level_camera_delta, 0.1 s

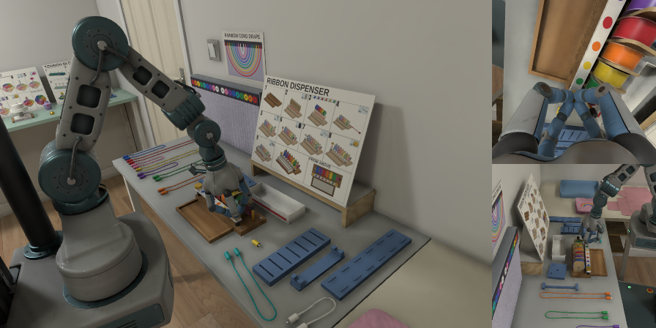R -84 539 746, 18 98 5, 96 -19 23, 8, tips 0 -13 153, 13 0 154, 0 14 155, -13 0 154. Base. Camera 605, -4 46 89, 100 9 0

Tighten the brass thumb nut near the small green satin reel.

R502503501500502499521t500488506i512500504m500512503r487500504 B500500500
